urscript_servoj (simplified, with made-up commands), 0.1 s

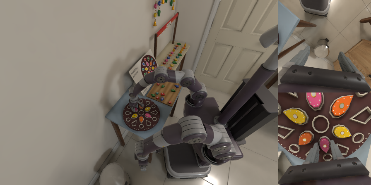R joints 8 41 29 71 -1 38 24, 523 -253 44, 1 -1 -100, 52 85 0, 39. L joints 1 30 11 101 0 38 -1, 467 195 134, 0 0 -100, 0 100 0, 94. Torso joints 654. Base. Camera 455 405 1030, 2 -65 -76, -100 2 -5
right: servoj([0.1341, 0.7212, 0.5023, 1.2423, -0.0102, 0.6627, 0.4255])
right: rq_move(150)
left: servoj([0.0154, 0.5295, 0.1941, 1.7579, -0.0011, 0.6601, -0.0146])
left: rq_move(0)
set_torso([0.654])
set_base([0.000, 0.000, 0.0000])

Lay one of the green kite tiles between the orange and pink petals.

right: servoj([0.1502, 0.6465, 0.5100, 1.2987, -0.0095, 0.6743, 0.4133])
left: servoj([0.0152, 0.5285, 0.1943, 1.7590, -0.0012, 0.6595, -0.0143])
set_base([0.000, 0.000, 0.0005])
